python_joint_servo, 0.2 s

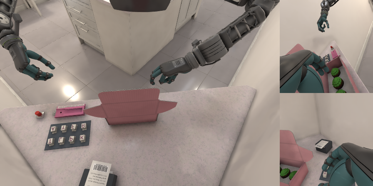R joints 26 89 -32 107 122 -43 6, 501 -350 252, -9 61 -78, 99 14 0, 30, tips 15 24 124, 24 69 125, 7 69 125, -10 40 66. L joints 83 59 -94 109 119 -38 -46, 495 112 201, 5 -26 -96, -22 94 -26, 63, tips 15 -7 124, 24 -86 125, 7 -86 125, -10 -40 66. Torso joints 386. Base. Camera 870 33 666, -55 -2 -83, -4 100 0
right.servo_j([0.450, 1.546, -0.551, 1.863, 2.128, -0.756, 0.101])
right.gripper.move(0.030)
right.move_thumb(0.015, 0.024, 0.124)
right.move_index(0.024, 0.069, 0.125)
right.move_middle(0.007, 0.069, 0.125)
right.move_ring(-0.010, 0.040, 0.066)
left.servo_j([1.453, 1.033, -1.641, 1.900, 2.074, -0.669, -0.803])
left.gripper.move(0.063)
left.move_thumb(0.015, -0.007, 0.124)
left.move_index(0.024, -0.086, 0.125)
left.move_middle(0.007, -0.086, 0.125)
left.move_ring(-0.010, -0.040, 0.066)
torso.move(0.386)
base.move(0.000, 0.000, 0.000)

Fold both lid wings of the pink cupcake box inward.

right.servo_j([0.492, 1.445, -0.543, 1.837, 2.001, -0.805, 0.185])
right.move_thumb(0.015, 0.025, 0.124)
right.move_middle(0.007, 0.070, 0.125)
right.move_ring(-0.010, 0.040, 0.065)
left.servo_j([1.406, 1.040, -1.587, 1.869, 2.130, -0.708, -0.989])
left.gripper.move(0.039)
left.move_thumb(0.015, -0.020, 0.124)
left.move_index(0.024, -0.073, 0.125)
left.move_middle(0.007, -0.074, 0.125)
